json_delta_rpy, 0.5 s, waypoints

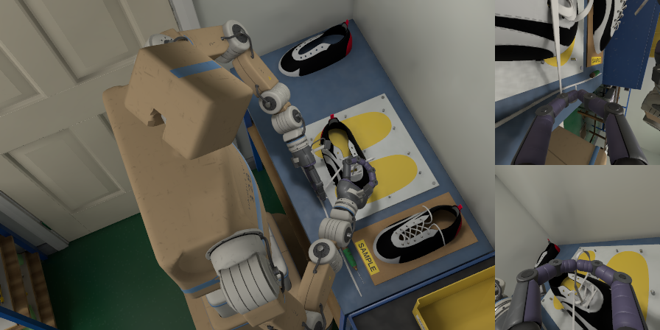R 428 4 154, 71 68 -19, 49 -66 -56, 0, tips 0 -8 130, 0 5 132. L 295 3 47, 5 -85 -52, 3 -52 85, 0, tips 0 7 147, 0 -5 148. Base. Camera 51 -580 1660, 5 43 -90, 92 -37 -12

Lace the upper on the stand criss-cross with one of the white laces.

{"right": {"rotation": {"roll": 0.0, "pitch": 0.1, "yaw": 0.0}, "thumb": {"thumb_x": 0.0, "thumb_y": 5.5, "thumb_z": -3.2}, "index": {"index_x": 0.0, "index_y": -9.1, "index_z": -6.0}}, "left": {"position": {"x": -2.2, "y": -7.4, "z": -5.0}, "rotation": {"roll": 0.5, "pitch": 0.0, "yaw": 0.1}, "grip": 0.20, "thumb": {"thumb_x": 0.0, "thumb_y": 13.8, "thumb_z": -0.6}, "index": {"index_x": 0.0, "index_y": -17.1, "index_z": -1.4}}, "base": {"forward": 0.1, "left": 0.0, "turn_left": 0.0}}
